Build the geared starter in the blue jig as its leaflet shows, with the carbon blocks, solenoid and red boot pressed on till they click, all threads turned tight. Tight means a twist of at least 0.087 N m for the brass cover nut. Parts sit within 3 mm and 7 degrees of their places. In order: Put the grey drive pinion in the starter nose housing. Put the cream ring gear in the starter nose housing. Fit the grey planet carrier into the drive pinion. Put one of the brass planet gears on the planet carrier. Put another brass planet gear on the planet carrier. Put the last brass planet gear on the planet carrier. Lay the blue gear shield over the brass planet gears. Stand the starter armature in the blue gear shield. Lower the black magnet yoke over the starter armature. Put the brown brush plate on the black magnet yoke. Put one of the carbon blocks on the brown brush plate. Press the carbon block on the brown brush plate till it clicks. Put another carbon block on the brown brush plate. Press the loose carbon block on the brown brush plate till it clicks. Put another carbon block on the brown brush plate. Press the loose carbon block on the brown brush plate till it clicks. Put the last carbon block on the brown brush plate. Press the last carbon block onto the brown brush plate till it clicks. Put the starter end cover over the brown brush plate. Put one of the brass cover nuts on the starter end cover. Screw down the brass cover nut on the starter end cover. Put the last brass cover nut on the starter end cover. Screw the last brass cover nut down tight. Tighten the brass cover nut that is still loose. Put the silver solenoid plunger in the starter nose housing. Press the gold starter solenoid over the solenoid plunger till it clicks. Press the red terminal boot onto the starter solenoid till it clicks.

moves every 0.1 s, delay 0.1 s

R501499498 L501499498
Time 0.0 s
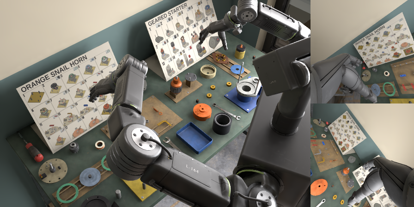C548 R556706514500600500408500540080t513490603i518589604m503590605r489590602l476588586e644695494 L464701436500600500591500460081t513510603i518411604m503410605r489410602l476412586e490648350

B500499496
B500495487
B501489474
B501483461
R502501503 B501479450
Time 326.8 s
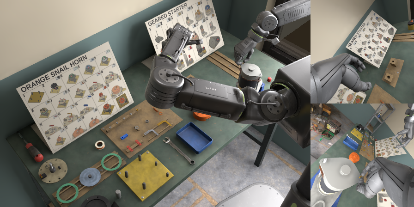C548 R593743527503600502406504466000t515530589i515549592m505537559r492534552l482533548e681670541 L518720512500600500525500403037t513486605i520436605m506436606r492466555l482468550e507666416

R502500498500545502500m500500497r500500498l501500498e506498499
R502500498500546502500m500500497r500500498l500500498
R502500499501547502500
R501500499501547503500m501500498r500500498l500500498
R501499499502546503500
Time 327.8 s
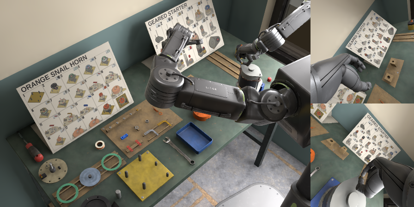C548 R593743527502600500440501580001t515530589i515549592m505538553r492535548l483533544e671671542 L519720512500600500525500403037t513486605i520436605m506436606r492466555l482468550e507666416

R501500500501518500500t500506498i502491495e475481491
Rt500502499i500497498r500500499l500501500e487486494
R501500500500498500500t500499500i500501500r501499501l500499501
R502500500500479500500t500499500i499502500e514492499
R502500501500460500500t501498500i500503500
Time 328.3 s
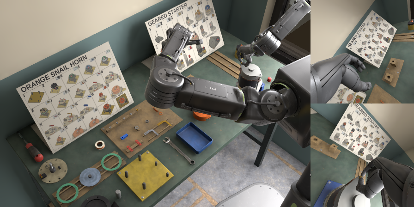C548 R593743527502600501453500588002t515529589i515549592m505538553r492534548l482533544e662662539 L518720512500600500525500403037t513486605i520436605m506436606r492466555l482468550e507666416

R502500501499446499500t500497500i499503500
R502499501499440499500t500495501i500504500e549508504
R502499500499439500500t500496500e544514503
R501499500498440500500t500498501i500503500m500499504r499500502l500500502e533513502
R500499500498444501500m500499506e516505500
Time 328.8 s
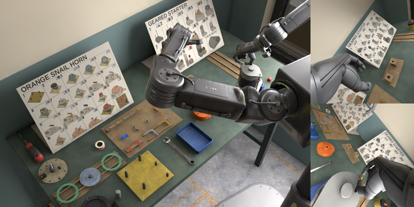C548 R594743527504600501403504524009t515524590i515554592m505537553r492534549l482532545e679664540 L519720512500600500525500403037t513486605i520436605m506436606r492466555l482468550e507666416

R497497501499450502500t499500501m500498506r499500504l500499502e510514503
R496497501499453503500m500500505l500501503e510535508
R497498500498449502500m500500504r500500503l500501503
R500499499498443500500i500499499r500500503l500501503
R501499497498439500500t500504498i500496498m500500501
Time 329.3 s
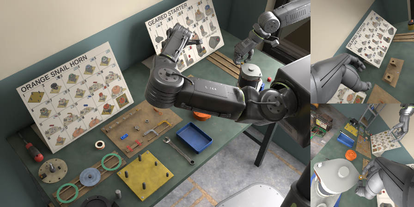C548 R593743528503600502413504451009t514524591i515555592m505536562r492534554l482533549e681676543 L519720512500600500525500403037t513486605i520436605m506436606r492466555l482468550e507666416

R501498496498442501500t500501500i500499500m500500501r500500502e470526504
R500498496498459501500t500504499i500496499m500501500r500499500
Rt501506498i501494498m500500498r500500498l501500498
Rt501509496i502491496m500500497
Rt500498501i500502501m500500501r500500501l500500501
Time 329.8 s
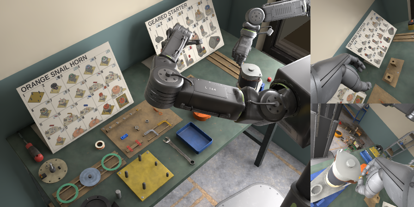C548 R592743527501600501451502413001t515529589i516549590m505536560r492534554l482533548e673683544 L518720512500600500525500403037t513486605i520436605m506436606r492466555l482468550e507666416

R502500499t500496502
R502500499500500500500t500495502i499505502m500500502
R501500499t500497501m500500501
Rt500504500i500497500
R501500499500501500500t500506500i500495500
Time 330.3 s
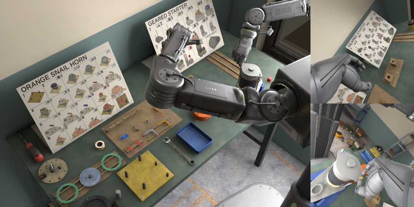C548 R592743527501600501451502413006t515526591i515553592m505536562r492534556l482533550e673683544 L518720512500600500525500403037t513486605i520436605m506436606r492466555l482468550e507666416

R501499499500502500500
R502499499500503500500t500501500i501495500
R502499499501506500500t500498499i501495500
R502500499501518500500t500499499i500499499
R502500500501531501500t501504497i501496497m500500499r500500499l501500499
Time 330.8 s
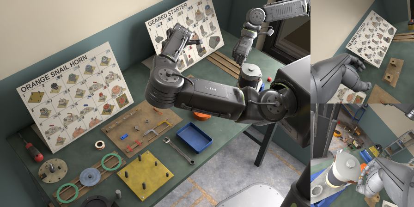C548 R593743527502600502446502416001t514528591i516548593m505536562r492534556l482533550e674683544 L518720512500600500525500403037t513486605i520436605m506436606r492466555l482468550e507666416

R502500500500540501500t501508496i501493495m500500497r500500497l501500498e523484497
R502500500501544501500t502510495i502491494
R502500500501545501500t501508496m500500497l501500498
R502500500501546501500t501509496i502489494m500500497r500500498l500500498
R503500498500546501500r500500498e503472494
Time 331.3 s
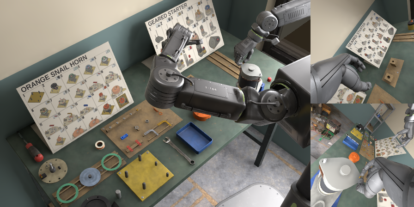C548 R593743527503600503408503460000t515530589i517548591m505536559r492533553l483533548e682675542 L518720512500600500525500403037t513486605i520436605m506436606r492466555l482468550e507666416

R503500498500545502500m500500497r500500498l500500498e504491498
R502500498500545502500r500500498l500500498
R502500499501546502500
R502499499501547502500t502508497m500500498r500500498l500501498
R501499499501547502500e480511504
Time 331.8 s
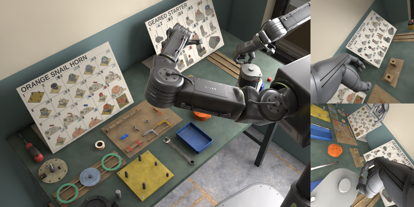C548 R593743527503600501405502532000t515531589i518549592m505537555r492533550l482533545e682672542 L518720512500600500525500403037t513486605i520436605m506436606r492466555l482468550e507666416

R501500499501546502500e469503502
R501500499502546502500m500501498r500501499l500501499e463495501
R501500499502546501500e454485497
R501500499501543501500e452477492
R502500499501530500500e463477491
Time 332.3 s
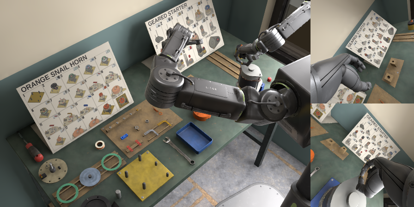C548 R593743527501600501446500584000t515530590i518548592m505538553r492534548l482535544e667669541 L519720512500600500525500403037t513486605i520436605m506436606r492466555l482468550e507666416

R502500500501516500500t501506498i499491495r500501499e477482492
Rt500502499i499498499r500500499
R502500500500496500500t500499500i500501500r500499500e498489496
R503501500500478499500t500499500r500499501e515491499
R502501501499458499500t500498500i501502500
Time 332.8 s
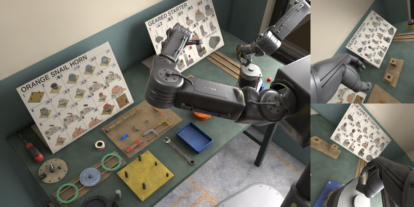C548 R593743527502600501451500587001t515529590i517549592m505538553r492534548l482535543e663663539 L518720512500600500525500403037t513486605i520436605m506436606r492466555l482468550e507666416

R502500501499445499500t500497500i501503500e544496501
R502499501499439500500t500494501i501506500m500499502r500500501l500500501e544501500
R502499500499438500500t500494501i499505499m500500505r500500503l500498502e540508501
R501499499498439500500t500497500i498503499m500500505r500499503l500499502e524501499
R499499500499444501500i498501500m500500505r499501504l501498503e509496498
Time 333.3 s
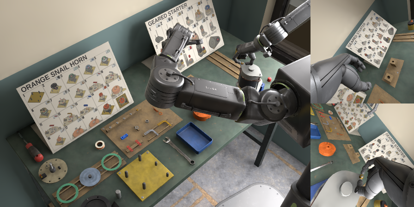C548 R594743527504600501404504529010t515524591i517555592m505537556r492534550l482534545e677663540 L519720512500600500525500403037t513486605i520436605m506436606r492466555l482468550e507666416

R496497501499451502500i498500500m500500505r500500504l501498503e507512503
R496497501499454502500e509538509
R498498500498449501500m500500503r500500502l500500501
R501499499498443501500r500500501l500501502
R501498497497439501500t500503499i500497499
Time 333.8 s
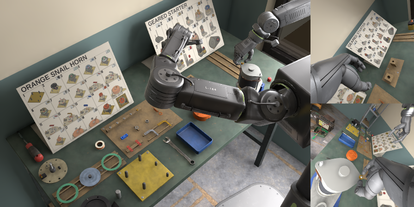C548 R593743528503600503414504448009t515524590i515555592m505537562r492533555l482532548e681676542 L519720512500600500525500403037t513486605i520436605m506436606r492466555l482468550e507666416

R500498496497443501500t500501500i499500500r500500501e470526504
R500498496498461501500t500504499i500496499m500500499r500501500e475514502 Le500499502
R500499497t500507498i501493497m500500497r500500498l500500498
Rt500499501i500500501m500499500r500500499l500500499
Rt500498501i500502501m500500501r500500501l500500501
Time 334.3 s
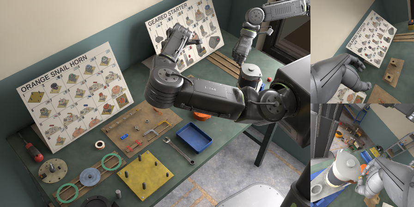C548 R592743527501600501451501413002t515529589i515550590m505537560r492534554l482533549e673683544 L518720512500600500525500403037t513486605i520436605m506436606r492466555l482468550e507666416

hold
Ri500499501
R501500499500502500500t499504500i500495500
R501500499500505500500
R501499499500506500500t500505500i501494499
R501499500500506500500i501495500
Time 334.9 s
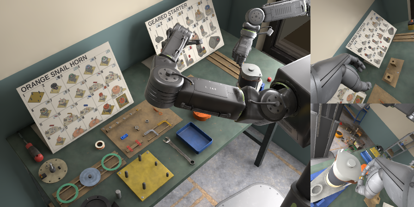C548 R593743527501600501449501414001t514529590i515549592m505537562r492534556l482533550e674682543 L518720512500600500525500403037t513486605i520436605m506436606r492466555l482468550e507666416

R502499500501514500500t501500499i501498499
R502500500501526500500t501502498i501496497m500500499r500500498l500500498
R502500499501537501500m500500497e522484497
R503500500501543501500t501505498i501493497r500500497
R503500500501545501500t501506498m500500497l501500498
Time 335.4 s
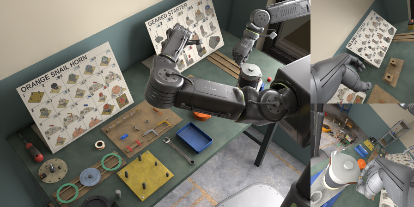C548 R593743527502600502424503435001t515529589i516548592m505537560r492534554l482533549e680678543 L518720512500600500525500403037t513486605i520436605m506436606r492466555l482468550e507666416

R503500500500546501500i501492496m500500497r500500498
R503500499500546501500t501506498i501491495r500500498l501500498e503471494
R503500499500545501500t500507498i501490495m500500497r500500498l500500498
R502500498500545502500t500507497i501489494r500500498
R502500499501546502500t501508497m500500498r500500498l500500498
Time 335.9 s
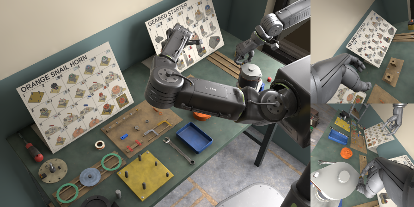C548 R593743527503600501400503496000t515530589i515549592m505537556r492534551l482533546e682668541 L518720512500600500525500403037t513486605i520436605m506436606r492466555l482468550e507666416

R502500499501546502500i503488493m500501498r500500498l500501498
R502500500502547502500
R501500500502547502500e474507504
R501500499501546502500m500500499r499501499l500501499e465500501
R501500499501546502500e456489497
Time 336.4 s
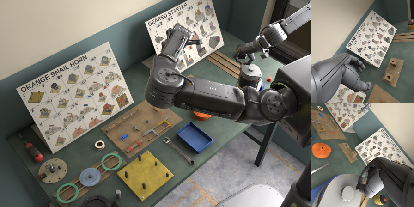C548 R593743527502600501420501560000t515530590i515549593m505538554r492534549l482534544e675672542 L518720512500600500525500403037t513486605i520436605m506436606r492466555l482468550e507666416

R502500499501545501500e451478492
R502500499502536500500e456476490
R502500500501522500500i502489493r500501499e472480491
R502500500501509500500t500503498i501495497e485486493
R502500500500502500500t500499500i499500500r500499500e493489495
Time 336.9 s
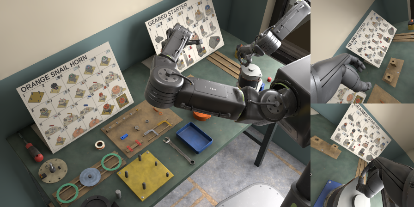C548 R593743527502600501459500591000t515530590i516548592m505538553r491535548l482535543e661665539 L518720512500600500525500403037t513486605i520436605m506436606r492466555l482468550e507666416

R502501500500485499500i497502500r500499501e508491498
R502500501500465499500t500498500i499503500
R502500501499449500500t500497500i499503500e543496503
R502499501499441500500t500495500i499504500e548502503
R502499500499438500500t500494501i500505500m500499504r500500502l500500502e548512504
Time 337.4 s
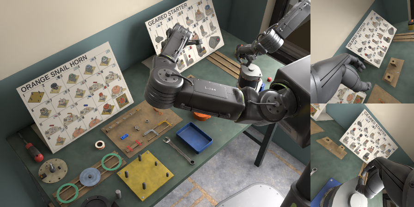C548 R593743527503600501434501575003t515528590i515551592m505538553r491534548l482535543e667661539 L518720512500600500525500403037t513486605i520436605m506436606r492466555l482468550e507666416

R501500500499437500500t500497501m500499506r500501504l500499503e540518504
R500499500499441500500i500502500m500499507r500500504l501498503e522508501
R498498501499447502500i500500499m500500505l500499504e512511502
R497497501499451502500m500500504r500500502e509529506
R497497500498448502500r500500502l500500503
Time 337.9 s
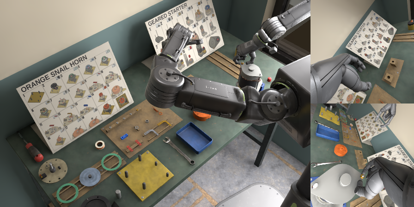C548 R594743527504600502400504498009t515524591i515555592m505536560r492534552l482533547e681665540 L519720512500600500525500403037t513486605i520436605m506436606r492466555l482468550e507666416

R499498499498443501500t500502500i500498500r500499503
R500498498497439501500t500503499i500497499r500499502
R500499497497441501500t500502500i500498500e471529505
R500499496498457501500t500503499i500497499
Rt500500501i500500501
